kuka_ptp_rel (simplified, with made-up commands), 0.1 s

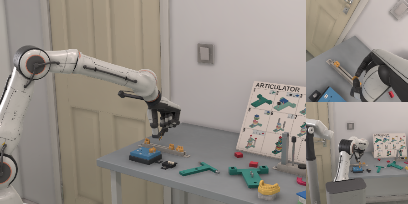R joints 34 17 94 21 44 -67, 651 -295 67, 5 -4 -100, 100 -1 5, 0, tips 24 50 155, 26 79 157, 9 64 89, -14 60 80, -31 60 72. Torso joints 368. Base. Camera -1021 -1175 692, 85 47 -25, 47 -88 -2

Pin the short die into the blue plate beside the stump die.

PTP_REL {A1 0.89, A2 -0.59, A3 0.53, A4 1.17, A5 2.26, A6 -5.97}
GRIP(0.3)
